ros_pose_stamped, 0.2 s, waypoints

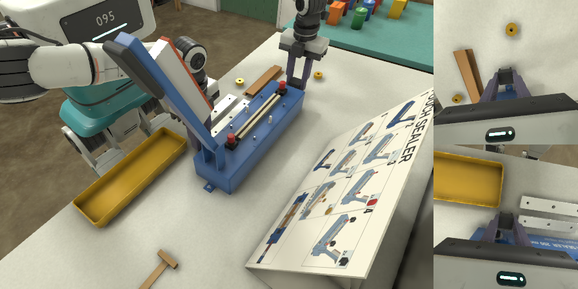R 406 26 831, 0 0 -100, -8 100 0, 37. L 478 393 830, 0 0 -100, 100 8 0, 37. Camera 804 -300 1385, -48 46 -75, 74 67 -6
right_pose: {position: {x: 0.4056, y: 0.0258, z: 0.8306}, orientation: {x: 0.038, y: -0.999, z: -0.001, w: 0.001}}
right_gripper: {position: 0.0369}
left_pose: {position: {x: 0.4778, y: 0.3933, z: 0.8297}, orientation: {x: -0.680, y: -0.733, z: -0.001, w: 0.001}}
left_gripper: {position: 0.0369}

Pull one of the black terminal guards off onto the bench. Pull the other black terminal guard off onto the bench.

right_pose: {position: {x: 0.4058, y: 0.0257, z: 0.8297}, orientation: {x: 0.038, y: -0.999, z: -0.001, w: 0.001}}
right_gripper: {position: 0.0579}
left_pose: {position: {x: 0.4788, y: 0.3930, z: 0.8297}, orientation: {x: -0.680, y: -0.733, z: 0.000, w: 0.001}}
left_gripper: {position: 0.0579}
